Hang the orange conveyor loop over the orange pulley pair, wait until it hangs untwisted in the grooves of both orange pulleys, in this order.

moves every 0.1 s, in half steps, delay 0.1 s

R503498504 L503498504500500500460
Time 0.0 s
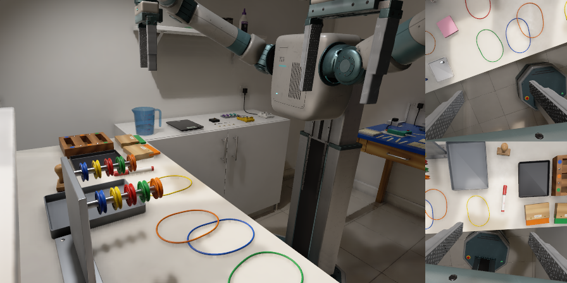C517 R453509466500600500462500592128e470454549 L554511369500600500462500592128e639450369

L497504507500504500460
L490516514500508500460
L472538527500518500460
L454564542500530500460
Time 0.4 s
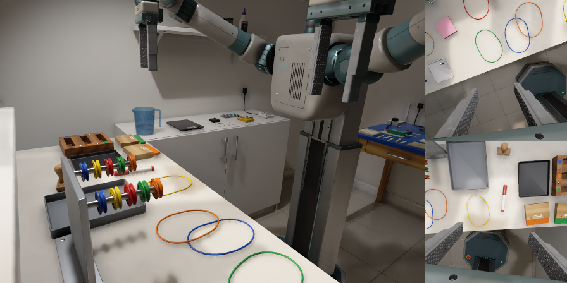C517 R453509466500600500462500592128e470454549 L553512370500600500464500593055e638450369

L439584552500540500500
L430596559500546500500
L427600564500550502500
L425604566500552502500
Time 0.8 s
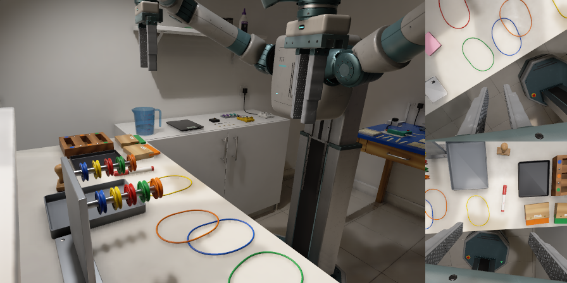C517 R453509466500600500462500592128e470454549 L543526378501600500485500599030e628448367

L425604566501552504500
L425604566501550504500
L425604566501550504500
L425606566500550502500
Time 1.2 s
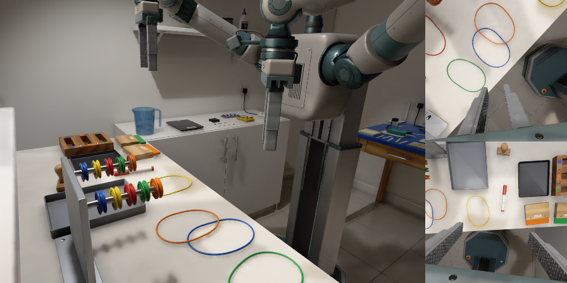C517 R453509466500600500462500592128e470453549 L529545389501600499517500599030e605447367

L423606566500552502500
L423604565502552502500
L427604562502550502500
L432604559503548504500
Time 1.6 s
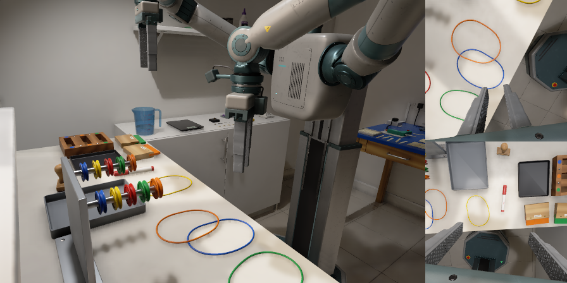C517 R453509467500600500462500592128e470453549 L518561398501600500541500591030e587449368

L443604551501546504500
L456602541501542504500
L466598531500538502500e418566509
L473596524500536502500
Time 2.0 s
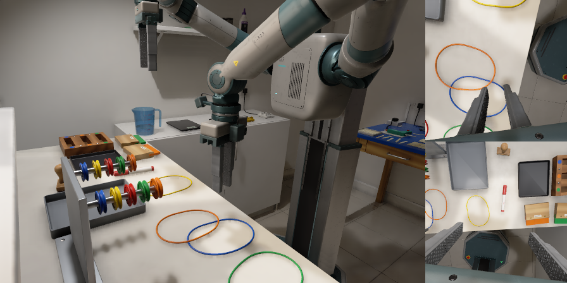C517 R453509467500600500462500592128e470453549 L509578406501600500563500578030e568456371

L479582519500530502500
L486562514500524502500
L489536510
L497516507
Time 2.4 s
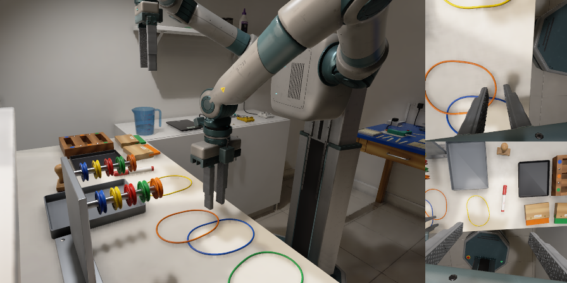C517 R453509466500600500462500592128e470453549 L506592409501600500575500566030e557466373

hold
hold
hold
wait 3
L503496504
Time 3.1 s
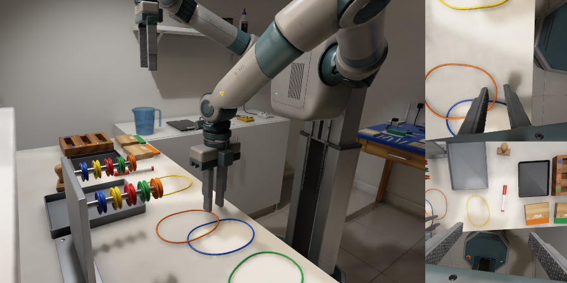C517 R453509467500600500462500592128e470453549 L505592409500600500576500565030e557467373

hold
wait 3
L500502502
L498506502
L498510502
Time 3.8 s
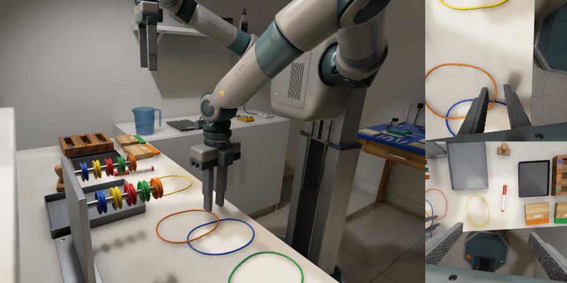C517 R453509466500600500462500592128e470453549 L505593409500600500576500565030e557467373

L498512502
L500512502
L500512502
L500510502
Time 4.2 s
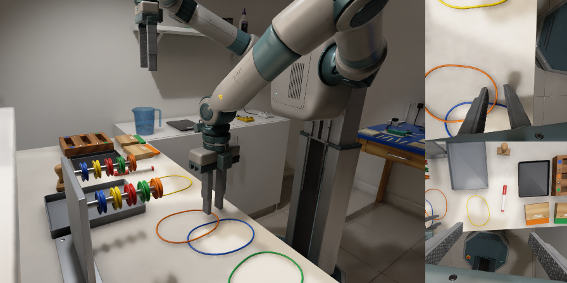C517 R453509466500600500462500592128e470453549 L505595409500600500576500565030e556468373

L498510502
L498510502
L500508502
L503508504e489504506
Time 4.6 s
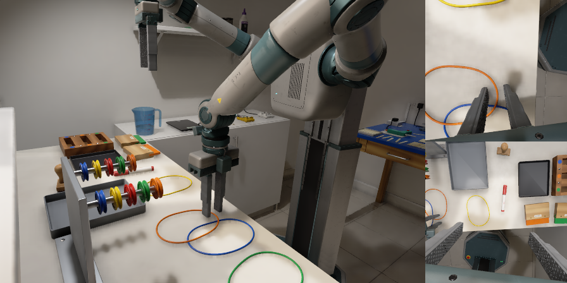C517 R453509466500600500462500592128e470453549 L505597409500600500576500565030e555469373

L503506504e487502508
L503506504e487500508
L500506502e487502508
L500508502e489502506
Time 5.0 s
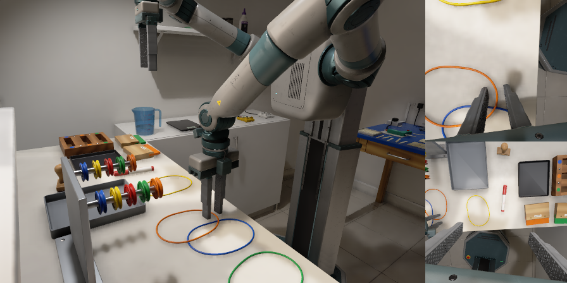C517 R453509467500600500462500592128e470453549 L505598409500600500576500565030e553469374

L500498502e496504501
hold
hold
hold
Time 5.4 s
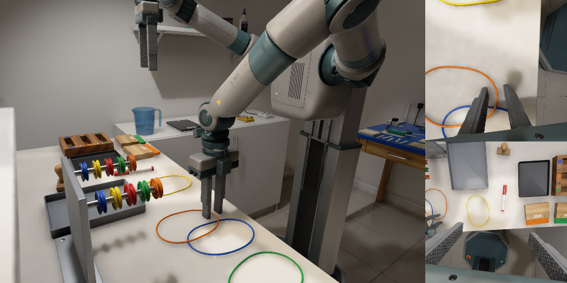C517 R453509467500600500462500592128e470453549 L505598409500600500576500565030e553469374

hold
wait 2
L503498504500502500470
hold
hold
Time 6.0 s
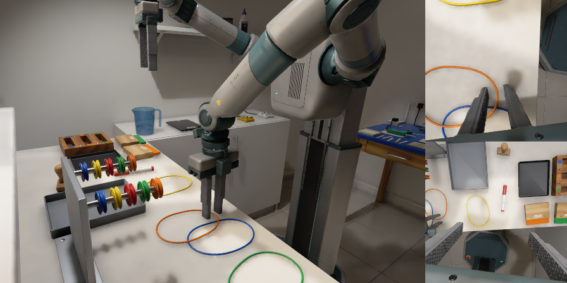C517 R453509467500600500462500592128e470453549 L505598409500600500576500565024e553469374

hold
hold
L500498502
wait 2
L500482502
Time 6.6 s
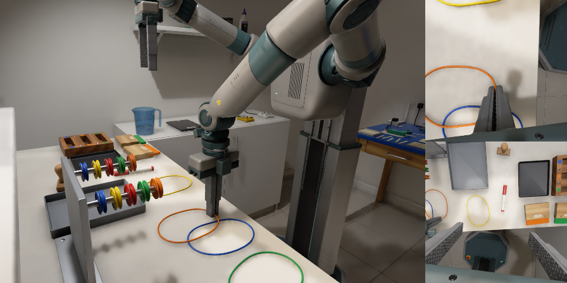C517 R453509467500600500462500592128e470453549 L505598409500600500576500565003e553469374

L500462500
L495428495
L488404490498500502500
L479388479497498505500
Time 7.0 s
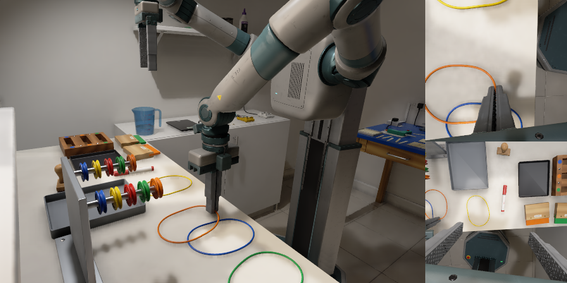C517 R453509466500600500462500592128e470453549 L504591408500600500576500565003e557464374

L469386470493498507500
L457392460491500509500
L448402451490500512500
L438414441488500512500
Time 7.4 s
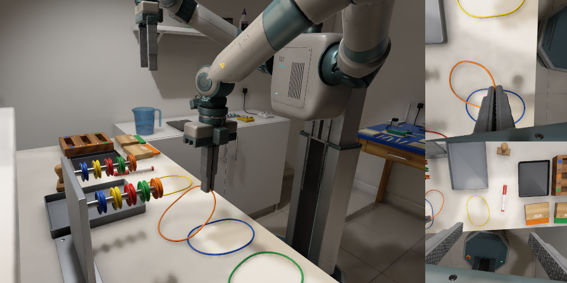C517 R453509467500600500462500592128e470453549 L499574403496600497576505565003e564455374

L431426434486500514500
L425440431486500514500
L427454430486500514500
L434470437486500514500e486508504
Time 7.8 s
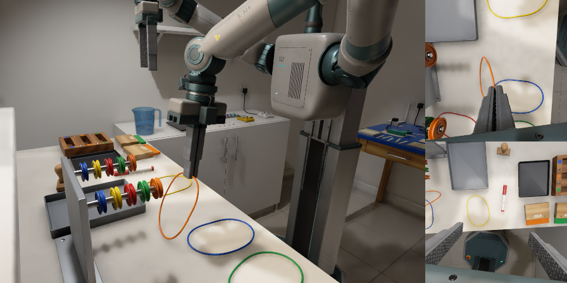C517 R453509466500600500462500592128e470453549 L489563394489599491575514564003e565452375

L446480450486500516500e491518495
L463484467486500516500e498520490
L475478484486500516500e505512491
L484464498488502514500
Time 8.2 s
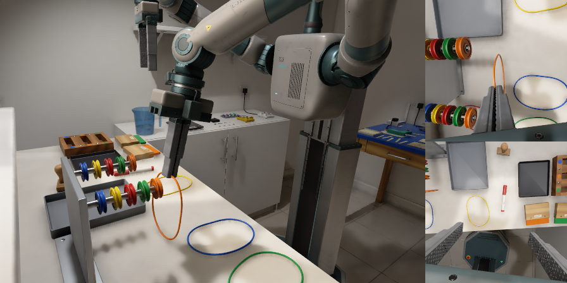C517 R453509466500600500462500592128e470453549 L478559384480597483573526563003e565453374

L484450515490504512500
L478444528493506507500
L475446536497506505500
L472458541498506502500e479498511
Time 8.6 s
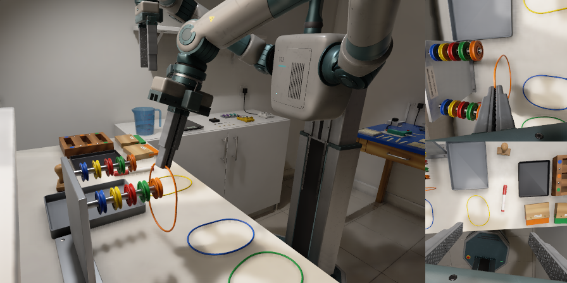C517 R453509466500600500462500592128e470453549 L476553385474594479573533560003e566451375

L472470541500508500500e476514504
L470482541500508500500e470520505
L470492539500508500500
L472494539500508502500
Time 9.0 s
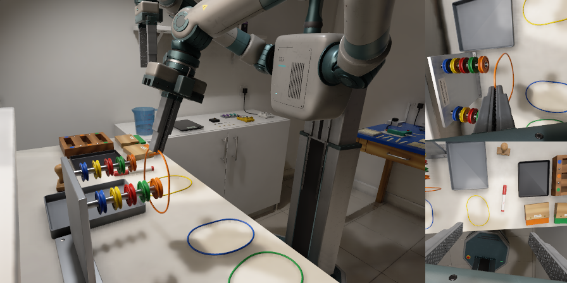C517 R453509467500600500462500592128e470453549 L471547391473594479575534557003e563450377

L475498536500508502500
L481496531
L487498522500504500500e479510507
Le484512502
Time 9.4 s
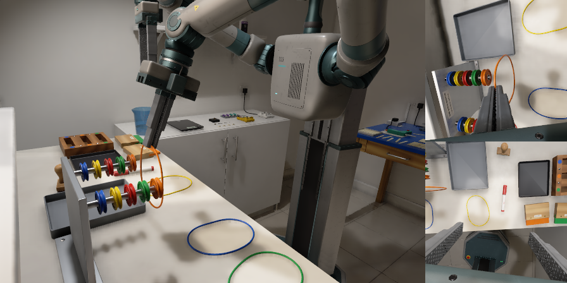C517 R453509467500600500462500592128e470453549 L467547397472594481577534554003e559451379

hold
hold
hold
hold
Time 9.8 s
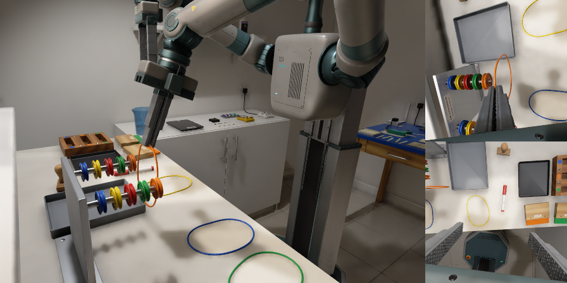C517 R453509466500600500462500592128e470453549 L466547398472594481578534553003e558452380

hold
hold
hold
hold
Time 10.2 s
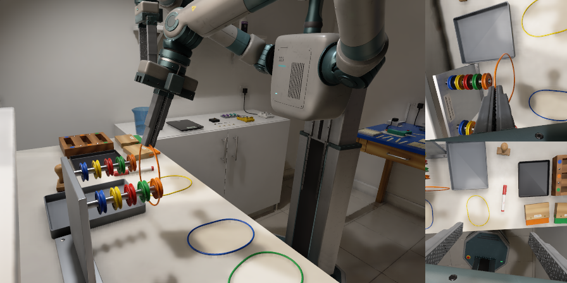C517 R453509467500600500462500592128e470453549 L466547398472594481578534553003e558452379

hold
hold
hold
hold
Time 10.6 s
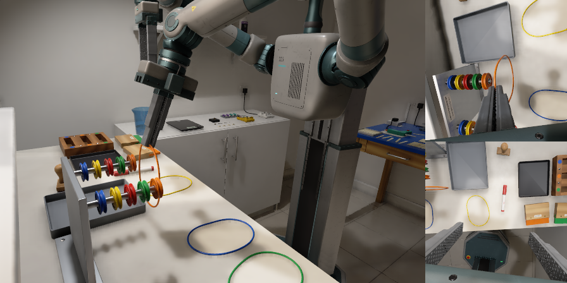C517 R453509467500600500462500592128e470453549 L466547398472594481578534553003e558452379

hold
hold
hold
hold
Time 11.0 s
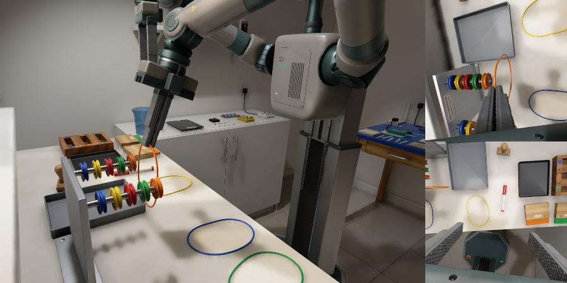C517 R453509467500600500462500592128e470453549 L466547398472594481578534553003e558452379

hold
hold
hold
hold
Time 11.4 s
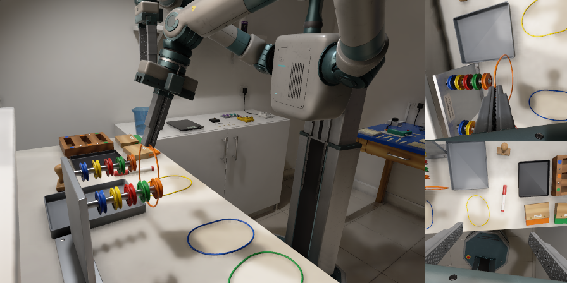C517 R453509467500600500462500592128e470453549 L466547398472594481578534553003e558452379

hold
hold
hold
hold
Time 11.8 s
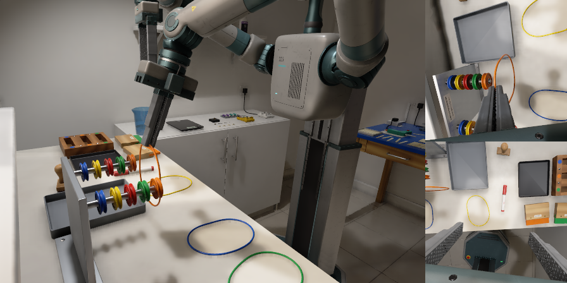C517 R453509467500600500462500592128e470453549 L466547398472594481578534553003e558452379

hold
hold
hold
hold
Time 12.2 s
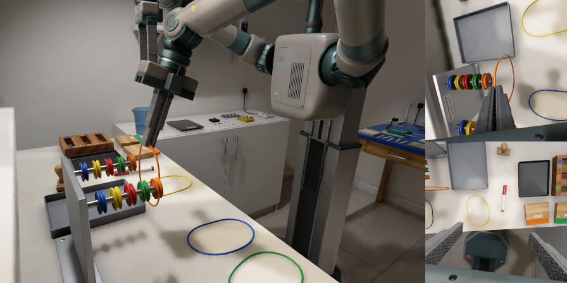C517 R453509467500600500462500592128e470453549 L466547398472594481578534553003e558452379

hold
hold
hold
hold
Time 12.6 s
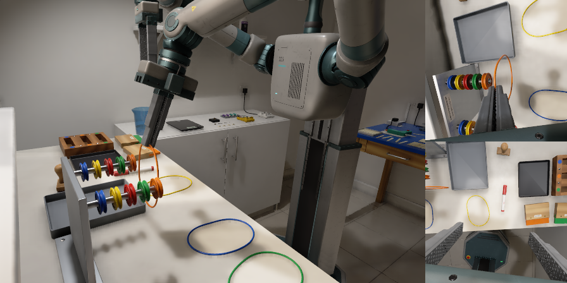C517 R453509467500600500462500592128e470453549 L466547398472594481578534553003e558452379

hold
hold
hold
hold
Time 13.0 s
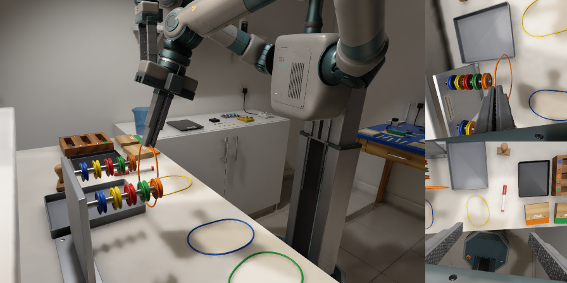C517 R453509467500600500462500592128e470453549 L466547398472594481578534553003e558452379

hold
hold
hold
hold
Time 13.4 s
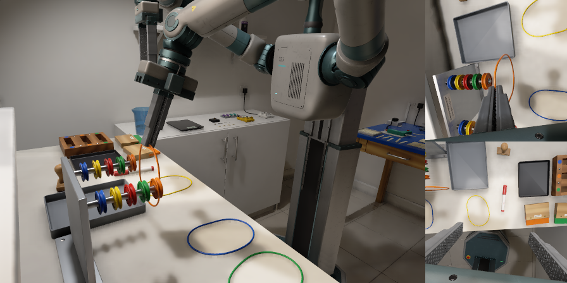C517 R453509467500600500462500592128e470453549 L466547398472594481578534553003e558452379

hold
hold
hold
hold
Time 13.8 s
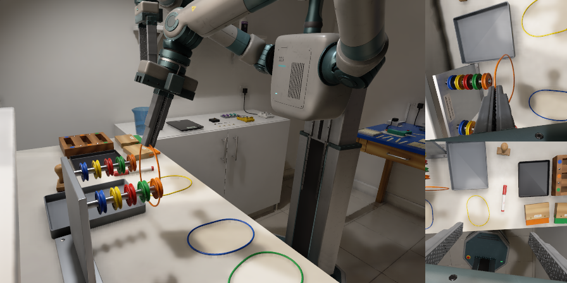C517 R453509467500600500462500592128e470453549 L466547398472594481578534553003e558452379

hold
hold
hold
hold
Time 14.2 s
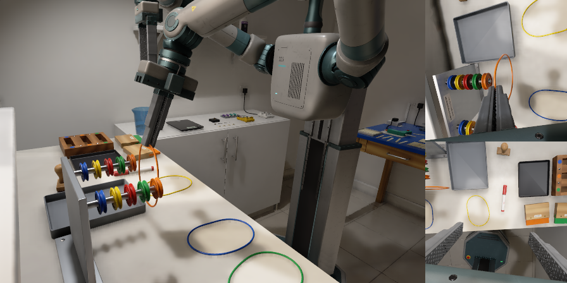C517 R453509467500600500462500592128e470453549 L466547398472594481578534553003e558452379

hold
hold
L498498502
L496498501
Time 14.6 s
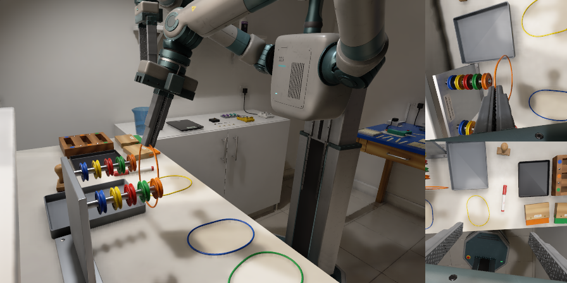C517 R453509467500600500462500592128e470453549 L466547398472594481578534553003e558452379

L493498497
L489500494498500500500e488516500
L487500492e488520498
L484500490e485524496
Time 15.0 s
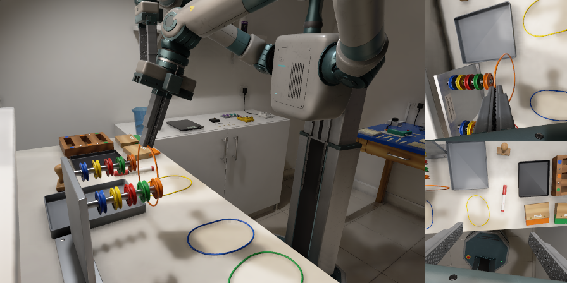C517 R453509467500600500462500592128e470453549 L465547398472594481578534553003e557452380

L482500489
L482500489
L484502488e486522498
L484500488e488522498
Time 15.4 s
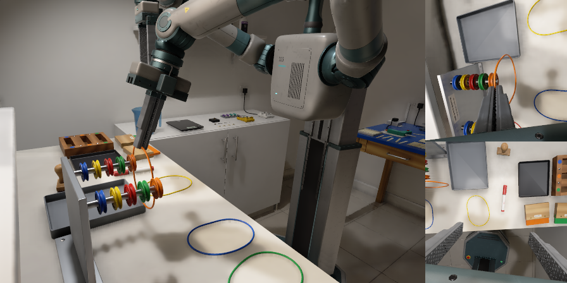C517 R453509466500600500462500592128e470453549 L462548395472594480578534553003e555455379

L488502488
L492504487
L502508486
L508512485
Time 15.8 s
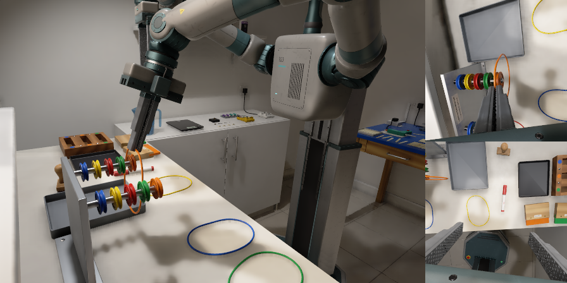C517 R453509467500600500462500592128e470453549 L459549393472594480578534553003e555458378

L513514482
L515516481
L517516479
L519516479
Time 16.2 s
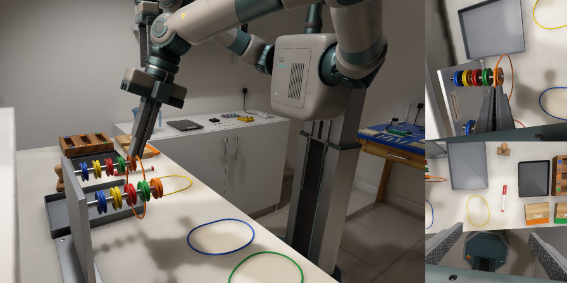C517 R453509467500600500462500592128e470453549 L460551390472594480577535553003e556459377

L522514474500494502500
L528510469503488504500
L533504465509482507500
L537498462514478512500
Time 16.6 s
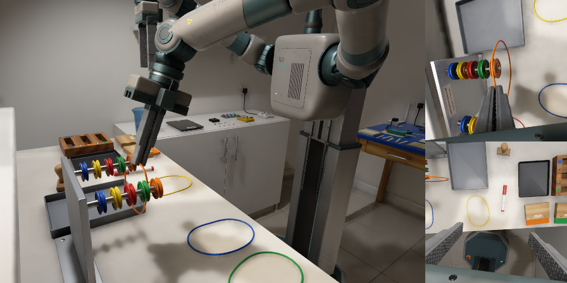C517 R453509467500600500462500592128e470453549 L464554385471594480575535556003e561461373

L539492462521480517500
L539488464526482522500
L541482463531488528500e602520452
L541480463533494529500e610520455
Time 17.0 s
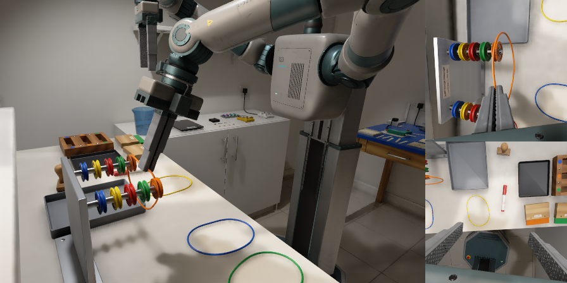C517 R453509466500600500462500592128e470453549 L470553378464593488565534568002e575464365

L541478461533498533500e615522460
L539480462535502533500e614536462
L537486462536504535500e610552465
L532492461536506535500e598570467
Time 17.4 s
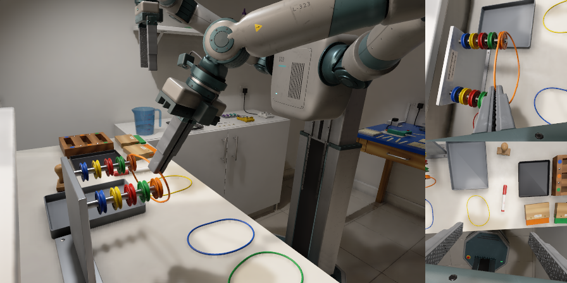C517 R453509467500600500462500592128e470453549 L476551372450587502559532574002e590466360

L528500461535510533500e583582471
L523504464533512529500e565580478
L514506470526516522500e532568485
L504506475519516517500e507550491
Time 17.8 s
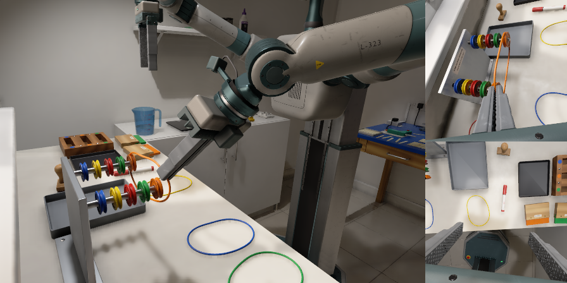C517 R453509466500600500462500592128e470453549 L480550366436574522557526578002e606478355

L496504484510516511500e487528496
L491502493505514505500e471514498
L490502502500510502500e470502501
L493502505e476496502
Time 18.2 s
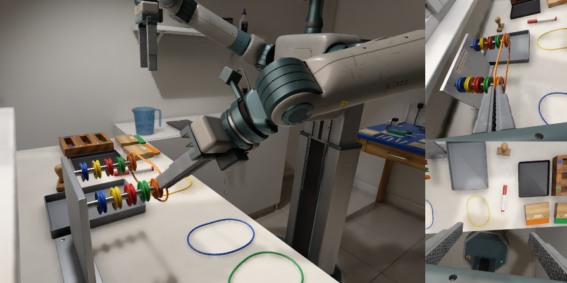C517 R453509466500600500462500592128e470454549 L480552362433567533562524575002e607484354

Le480496501
L499498504
hold
hold
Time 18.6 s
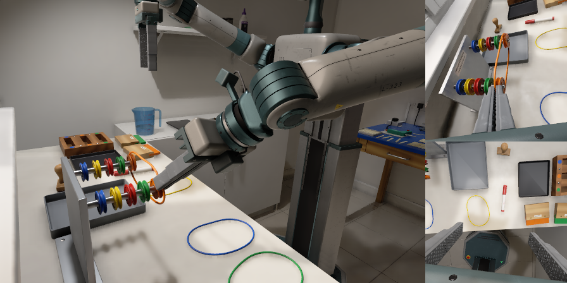C517 R453509467500600500462500592128e470453549 L479552362434567535564525573002e604483354

hold
hold
hold
hold
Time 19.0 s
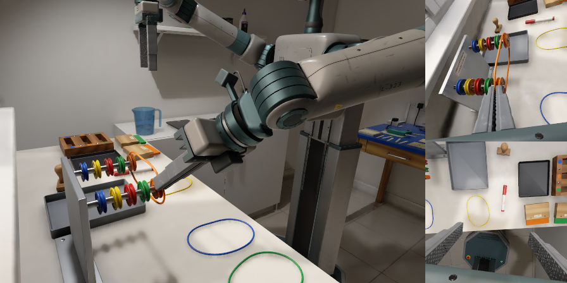C517 R453509466500600500462500592128e470453549 L479552362434567535564525573002e604483354

hold
L503498504500502500500
hold
hold
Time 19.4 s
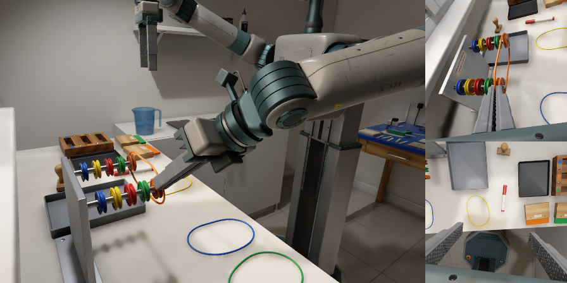C517 R453509467500600500462500592128e470453549 L479552362434567535564525573002e604483354

hold
hold
hold
hold
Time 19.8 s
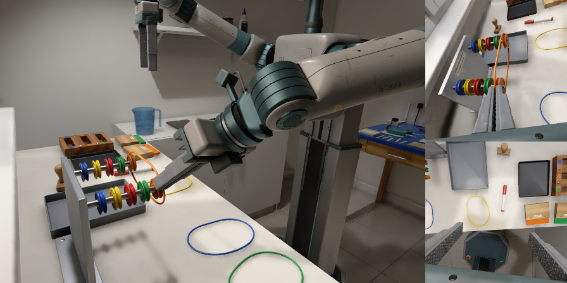C517 R453509466500600500462500592128e470453549 L479552362434567535564525573002e604483354

hold
hold
hold
L500496502500500500512
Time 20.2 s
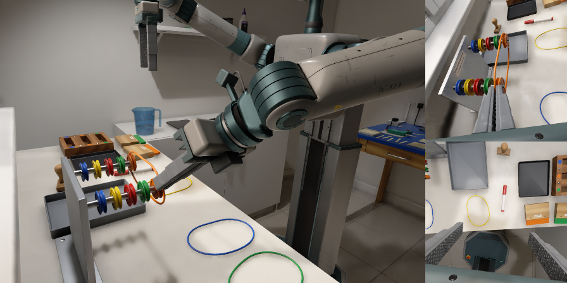C517 R453509466500600500462500592128e470453549 L479553362434567535564525573002e604483354

hold
hold
hold
L506494501
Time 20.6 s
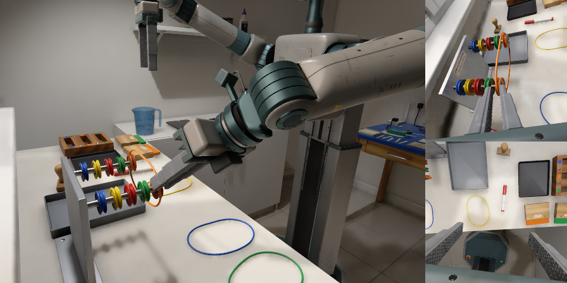C517 R453509466500600500462500592128e470453549 L479552362435567536564524573014e604483354

L512488498
L527474494500500500540
L547458489500500500540
L571442487500500500537
